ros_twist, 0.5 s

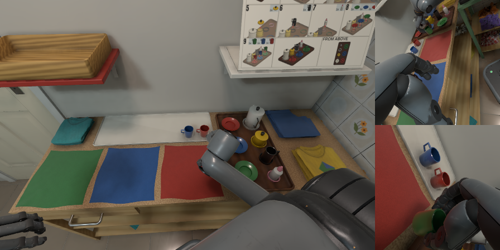R 391 -327 86, -12 -35 -93, 98 -18 -5, 38, tips 17 16 123, 26 72 125, 6 70 124, -14 42 56. L 312 280 238, 0 0 -100, -17 99 0, 96, tips 17 13 122, 29 -106 123, 6 -107 125, -18 -107 121. Base. Head -28 48. Camera 120 -37 659, 59 -31 -74, -47 -88 0

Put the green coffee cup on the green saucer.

right_twist: {linear: {x: -0.066, y: -0.061, z: 0.001}, angular: {x: 0.00, y: 0.00, z: -0.66}}
right_gripper: {position: 0.024}
right_thumb: {thumb_x: 0.000, thumb_y: 0.000, thumb_z: 0.000}
right_index: {index_x: 0.000, index_y: 0.000, index_z: 0.000}
right_middle: {middle_x: 0.000, middle_y: 0.000, middle_z: 0.000}
right_ring: {ring_x: 0.000, ring_y: 0.000, ring_z: 0.000}
left_twist: {linear: {x: 0.000, y: 0.000, z: 0.000}, angular: {x: 0.00, y: 0.00, z: 0.00}}
left_gripper: {position: 0.096}
left_thumb: {thumb_x: 0.000, thumb_y: 0.000, thumb_z: 0.000}
left_index: {index_x: 0.000, index_y: 0.000, index_z: 0.000}
left_middle: {middle_x: 0.000, middle_y: 0.000, middle_z: 0.000}
left_ring: {ring_x: 0.000, ring_y: 0.000, ring_z: 0.000}
cmd_vel: {linear: {x: 0.000, y: 0.000}, angular: {z: 0.000}}
head: {pan: 0.00, tilt: 0.00}
